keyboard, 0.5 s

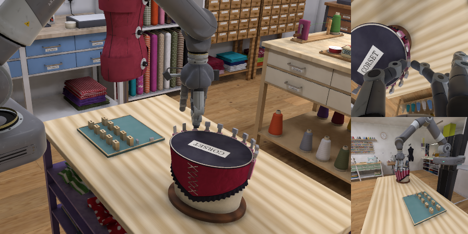R 81 519 1108, 2 100 -9, -8 9 99, 7, tips 0 -18 176, 30 106 172, 0 13 178, -30 102 174. Base. Camera 1520, 2 42 91, 100 -4 0

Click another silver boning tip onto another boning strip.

> a1 r59 w2 z22 thumb 0 -8 0 index 0 12 -10 middle 0 11 0 ring 0 20 -14
